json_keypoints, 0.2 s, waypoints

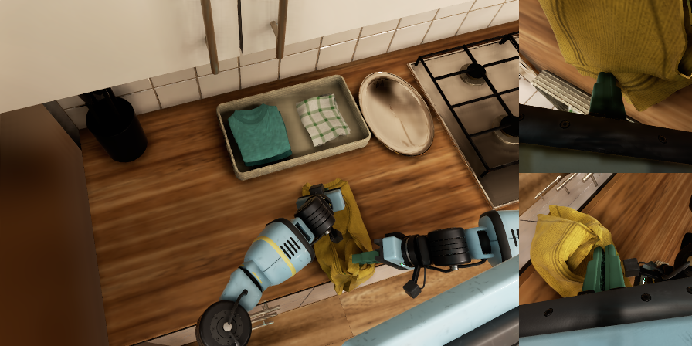R 462 -12 1003, 24 66 -71, 25 66 70, 2. L 667 -17 929, 49 -43 -76, 17 90 -40, 0. Base. Camera 325 279 1944, 40 -13 -91, -29 -96 1
{"right": {"points": [432.5, -90.9, 1088.3, 459.0, -19.1, 995.2, 464.6, -4.2, 1010.9]}, "left": {"points": [608.1, 34.5, 1019.6, 668.4, -8.5, 924.7, 664.9, -26.5, 932.7]}, "base": [0.0, 0.0, 0.000]}

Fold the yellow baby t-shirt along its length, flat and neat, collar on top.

{"right": {"points": [430.0, -88.7, 1080.8, 456.7, -16.5, 988.2, 461.7, -3.1, 1002.2]}, "left": {"points": [617.6, 38.0, 1017.0, 677.7, -4.6, 921.7, 674.3, -22.7, 929.8]}, "base": [0.3, 0.0, 0.000]}
